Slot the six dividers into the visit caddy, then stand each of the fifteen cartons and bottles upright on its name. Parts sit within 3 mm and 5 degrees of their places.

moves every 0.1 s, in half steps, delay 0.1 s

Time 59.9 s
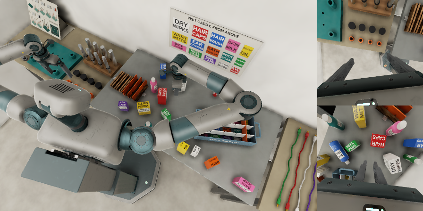C564 R512725387501600500505500600026e576653336 L333721416500600500597500477128e264657367

R378484558500450502500e428470632
R378486558501450502500e419474626
R379490556502448500500e414480621
R379498556502448500500e409490615
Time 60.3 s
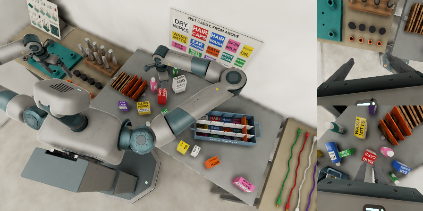C564 R491722398501600500474501597026e562648359 L333721416500600500597500477128e264657367

R381514555502448500500e406504611
R385530556501452502500e404516602
R388546552501452502500
R390554551500454502500
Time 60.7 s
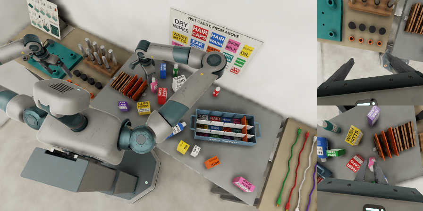C564 R470725408501600500446501584026e545649378 L333721416500600500597500477128e264657367

R393558549501452502500
R395560550502454500500
R402560546502458500500e406542563
R414560540502464500500e413540552
